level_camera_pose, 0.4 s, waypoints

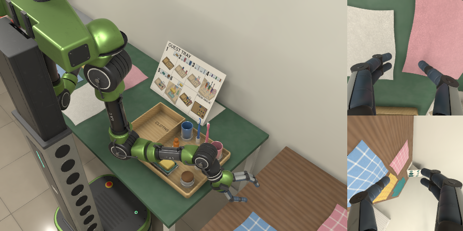R 289 1103 665, 91 41 -11, 42 -84 35, 65, tips 0 -42 146, 12 41 147, -12 41 147. L -404 1214 1484, 0 100 0, 71 0 70, 56, tips 0 37 145, 12 -36 147, -12 -36 147. Base. Camera 1312, 0 72 69, 100 0 0
R572776416591541489542416535065t500500500i500500500m500500500 L399804621500600500571500570056t500500500i500500500m500500500 B500500500

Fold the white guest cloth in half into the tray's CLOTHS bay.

R573776416591541489542416535066t500499500i500501500 L400804621499600500571500570055 B485507500
